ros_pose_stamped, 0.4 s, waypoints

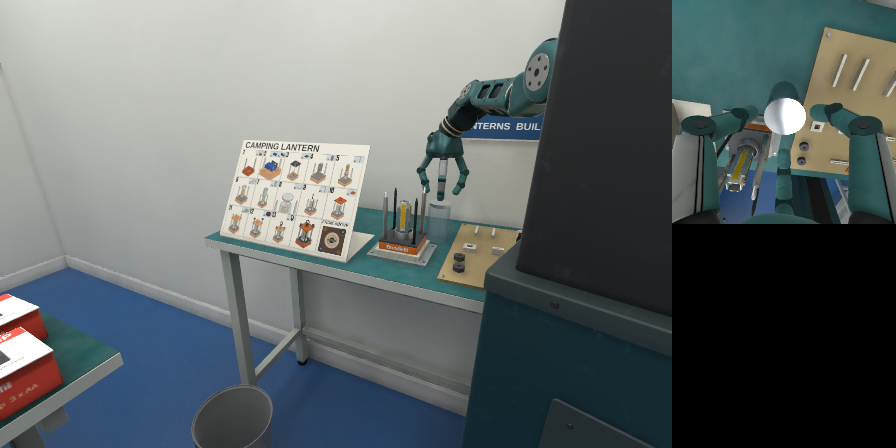R 404 448 132, 0 0 -100, -6 -100 0, 70, tips 0 -43 152, 38 22 152, -37 22 152. Base. Camera -408 41 370, 66 66 -35, 70 -72 -2
pose: {position: {x: 0.4044, y: 0.4476, z: 0.1315}, orientation: {x: 1.000, y: -0.028, z: 0.000, w: 0.002}}
gripper: {position: 0.0699}
thumb: {thumb_x: 0.0000, thumb_y: -0.0431, thumb_z: 0.1522}
index: {index_x: 0.0376, index_y: 0.0217, index_z: 0.1524}
middle: {middle_x: -0.0375, middle_y: 0.0216, middle_z: 0.1521}
base: {forward: 0.0000, left: 0.0000, turn_left: 0.000}

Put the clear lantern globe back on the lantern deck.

pose: {position: {x: 0.4060, y: 0.4459, z: 0.0934}, orientation: {x: 1.000, y: -0.027, z: 0.001, w: 0.002}}
gripper: {position: 0.0701}
thumb: {thumb_x: 0.0000, thumb_y: -0.0432, thumb_z: 0.1521}
index: {index_x: 0.0378, index_y: 0.0216, index_z: 0.1523}
middle: {middle_x: -0.0377, middle_y: 0.0215, middle_z: 0.1521}
